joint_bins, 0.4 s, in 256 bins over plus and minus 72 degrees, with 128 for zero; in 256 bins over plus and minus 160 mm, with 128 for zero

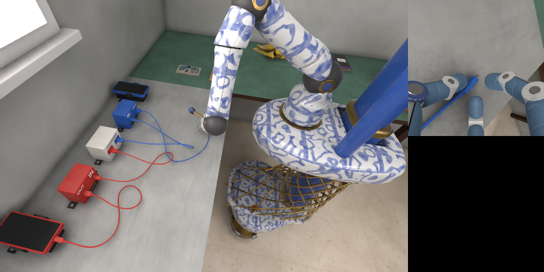R joints -8 49 28 123 107 -69 54, 402 22 827, 14 -70 -70, -77 -52 36, 24, tips 0 -20 147, 17 10 147, -17 10 147. Torso joints 536. Base. Camera 344 624 1447, 9 -64 -76, -98 -19 5

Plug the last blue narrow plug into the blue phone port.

127 130 127 127 128 127 129 42 128 128 128 128 128 128 128 128 128 128 128 128 128
